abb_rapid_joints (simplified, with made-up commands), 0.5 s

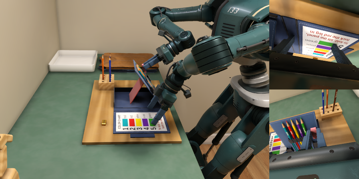R joints 82 29 -106 136 -162 101 109, 413 -78 155, 82 0 -57, -1 -100 0, 16. L joints 88 37 -123 126 36 -70 107, 403 135 31, 48 0 -87, 0 100 0, 109. Torso joints 375. Base. Camera 546 1025 545, -7 -91 -42, -100 6 3
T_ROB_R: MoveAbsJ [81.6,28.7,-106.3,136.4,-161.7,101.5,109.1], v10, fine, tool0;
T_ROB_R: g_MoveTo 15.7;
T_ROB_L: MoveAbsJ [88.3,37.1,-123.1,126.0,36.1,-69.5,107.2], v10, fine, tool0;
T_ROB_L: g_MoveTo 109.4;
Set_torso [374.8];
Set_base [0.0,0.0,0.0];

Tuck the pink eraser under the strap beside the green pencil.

T_ROB_R: MoveAbsJ [82.5,27.3,-108.6,135.2,-161.4,100.8,110.8], v20, fine, tool0;
T_ROB_R: g_MoveTo 8.9;
T_ROB_L: MoveAbsJ [87.7,37.0,-123.5,125.2,36.2,-68.8,107.0], v10, fine, tool0;
T_ROB_L: g_MoveTo 110.0;
Set_base [0.0,-0.1,0.0];
